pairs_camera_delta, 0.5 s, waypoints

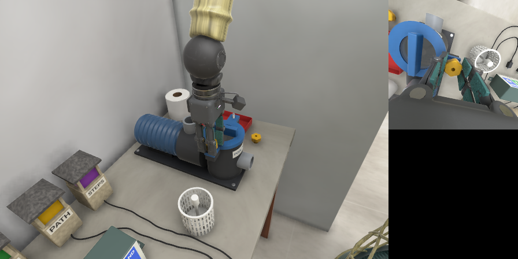R 44 34 607, 10 78 61, -49 58 -66, 33. Base. Camera 596, -11 -78 -62

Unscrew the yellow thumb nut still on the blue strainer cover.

position x=-1 y=-1 z=+1 rotation rx=+0.9 ry=+0.8 rz=-0.4 grip=+20 | base forward=+0 left=+0 turn_left=+0.0
